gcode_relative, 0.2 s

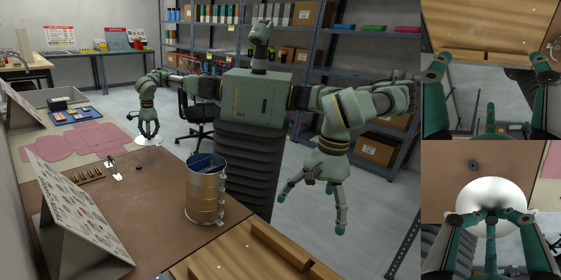R 168 -469 982, 0 0 -100, -87 -50 0, 18, tips 0 -16 146, 16 9 146, -14 8 145. L 572 255 1110, 0 0 -100, 9 -100 0, 142, tips 0 81 147, 70 -40 146, -70 -41 146. Base. Camera 1106 161 1499, -85 -29 -43, -34 94 4

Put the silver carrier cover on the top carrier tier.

T1 G91 G1 X36.1 Y13.1 Z27.2 A0.0 B0.0 C0.0 S2.9
T2 G91 G1 X0.4 Y-0.1 Z-0.2 A0.0 B0.0 C0.0 S141.7
